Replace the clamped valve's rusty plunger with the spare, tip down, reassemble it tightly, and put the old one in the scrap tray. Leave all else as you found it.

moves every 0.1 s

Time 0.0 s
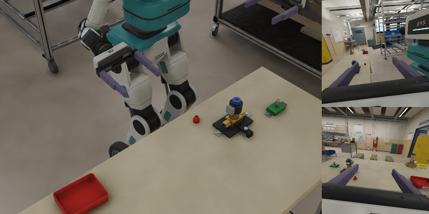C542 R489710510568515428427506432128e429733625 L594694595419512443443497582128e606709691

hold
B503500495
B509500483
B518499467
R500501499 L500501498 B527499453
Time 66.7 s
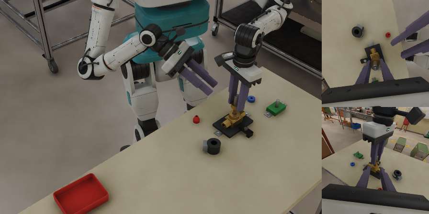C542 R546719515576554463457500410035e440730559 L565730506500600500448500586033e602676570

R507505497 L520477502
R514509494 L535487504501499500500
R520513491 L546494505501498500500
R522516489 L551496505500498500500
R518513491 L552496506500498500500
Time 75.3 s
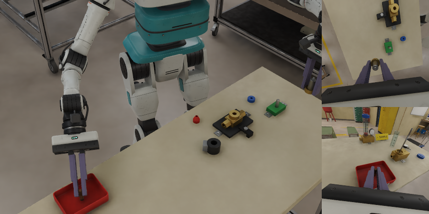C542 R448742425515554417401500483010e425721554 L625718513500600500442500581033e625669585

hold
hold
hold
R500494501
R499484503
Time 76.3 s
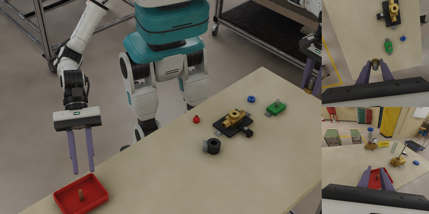C542 R453723433518554418402500479032e421718554 L625718513500600500442500581033e625669585

R545492528500489500500e502506506
R547499529500489500500
R548500529500489500500
R549500529500489500500
R548500529500489500500
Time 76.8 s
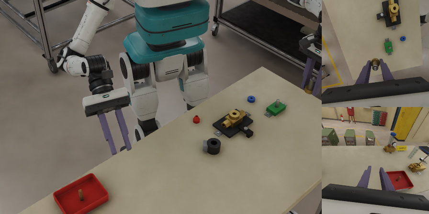C542 R479720449534554423409499459032e423722557 L625718513500600500442500581033e625669585

R548500529501489500500
R548500529501488500500
R547500529500488499500
R547500530500489499500
R547499530500489500500
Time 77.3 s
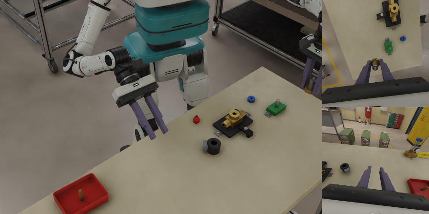C542 R506721466549554432419500441032e428725557 L625718513500600500442500581033e625669585

R547499529500489500500e519507497
R547500530500489500500
R548499530500489500500
R547500530500489500500
R547500530501489499500
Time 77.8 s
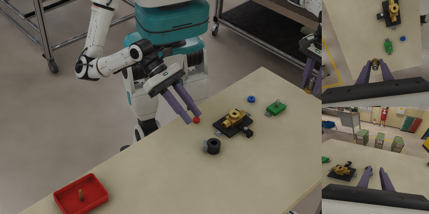C542 R532720482562554443433499426032e440728555 L625718513500600500442500581033e625669585

R546500530501489499500
R546499530500489500500
R546499531500489500500
R546500531500489500500
R546500530500489500500e530501498
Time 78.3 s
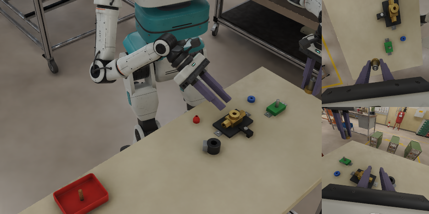C542 R555720497572554456448500415032e454729552 L625718513500600500442500581033e625669585

R546500530500489499500e531500499
R546500531500489499500e530498499
R546499531500489500500e530496498
R546500531500489500500e530495499
R545501531500489499500e530494500
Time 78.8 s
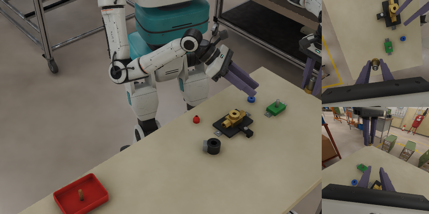C542 R584720516580554473468499405032e471728551 L625718513500600500442500581033e625669585

R539509527500490499500e523497503
R529523520501493500500e512502508
R517528512500496500500e503505509 L500499500
R507524505500498499500e496506508
R500516500e495505506
